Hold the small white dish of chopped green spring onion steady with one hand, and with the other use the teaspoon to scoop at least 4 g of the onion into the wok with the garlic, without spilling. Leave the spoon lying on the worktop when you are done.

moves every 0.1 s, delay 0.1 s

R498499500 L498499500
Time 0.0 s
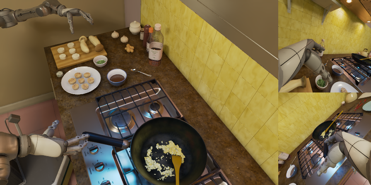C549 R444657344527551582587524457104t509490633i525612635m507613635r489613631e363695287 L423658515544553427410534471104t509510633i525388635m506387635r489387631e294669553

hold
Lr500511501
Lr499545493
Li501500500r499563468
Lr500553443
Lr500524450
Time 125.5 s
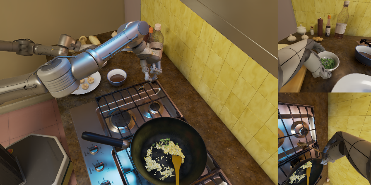C549 R519661412519566427569544558000t518540622i520555624m507547571r489545563e440612365 L443714505551576460428512432076t511495634i526400636m507406635r489453560e316707529

R476503545503492503500 Lt501485500
R475502545504492502500 Lt501485500
R474501544506492502500e499499519 Lt501485500
R473501543507491501500 Lt501485500
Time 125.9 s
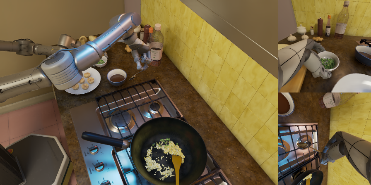C549 R510663432525570433560544567000t518540622i520555624m507547571r489545563e440612374 L443714505551576460428512432076t511495634i526400636m507406635r489453560e316707529

R471501542508491500500 Lt501485500
R470501542509490499500 Lt501485500
R471502540509490498500e503513506 Lt501485500
R474502534508492498500m500500501r500500501e509532505 Lt501485500
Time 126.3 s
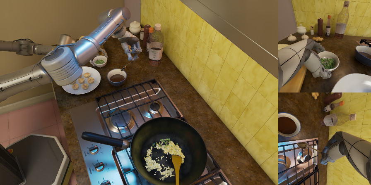C549 R498664451534577445550535580000t518540622i520555624m507547571r489545563e440611377 L443714505551576459428512432076t511495634i526400636m507406635r489453560e316707529

R477501529508493499500m500500502e511542505 Lt501485500
R478501529508493499500r500500502e509543508 Lt501484500
R475502532508492498500m500500502e507544515
R472504536508491498500r500499502e504543518
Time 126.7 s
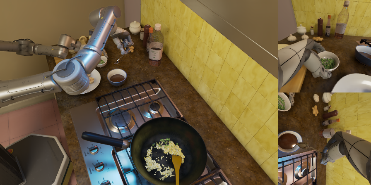C549 R489665465541582459541523588000t518540622i520556624m507547572r489545564e443625379 L443714505551576460428512432076t511495634i526400636m507406635r489453560e316707529

R471505536509491497500e502540520 Lt501485500
R472507535509491497500m499500501e500538519
R472508533509491496500e498537519 Le501499500
R473510531508492496500e496535518
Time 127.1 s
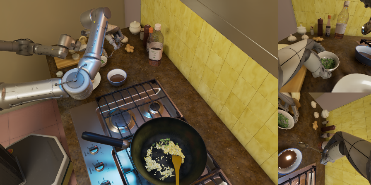C549 R478668481548584476529510595000t518540622i520556624m507547574r489544566e444642386 L443714505551576459428512432076t511495634i526400636m507406635r489453560e316707529

R475511529508492496500e495532517
R477511526507493496500m500500499r500501499e494530515
R479510522506494497500m500501498r500501498e494526513
R482508518505494497500e495520509
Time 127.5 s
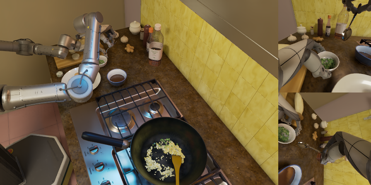C549 R468673494555583491519498598000t518540622i520556624m507547573r489545565e443656392 L443714505551576459428512432076t511495634i526400636m507406635r489453560e316707529

R486507514504495497500m500501498r500500498e496515507
R489505511504497498500e496513507
R492503507503498499500
R494501505
